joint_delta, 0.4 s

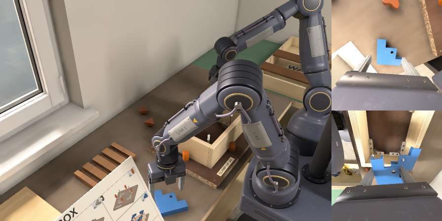R joints -12 27 25 107 -40 73 -43, 393 -98 183, 4 -21 -98, 99 16 1, 69. L joints 19 17 -5 121 -28 37 -38, 343 350 63, 0 0 -100, -58 -82 0, 87. Torso joints 464. Base. Camera -67 907 908, 48 -64 -60, -80 -60 1

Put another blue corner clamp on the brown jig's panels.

R462476495625521437666485 L500501500500500500500500 B500500500
